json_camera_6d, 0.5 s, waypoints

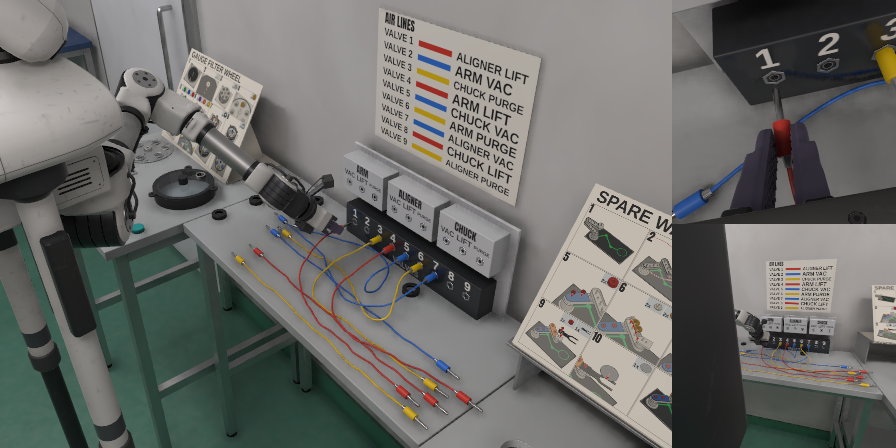R -1 8 1549, 56 35 76, 62 43 -65, 13. Camera 917, -1 -83 -55
{"arm": {"position": [-0.001, 0.008, 1.549], "rotation": [0.551, -0.834, -0.023, 0.623, 0.429, -0.654], "gripper": 0.013}}

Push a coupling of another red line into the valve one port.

{"arm": {"position": [0.020, -0.001, 1.563], "rotation": [0.551, -0.834, -0.022, 0.623, 0.429, -0.654], "gripper": 0.000}}
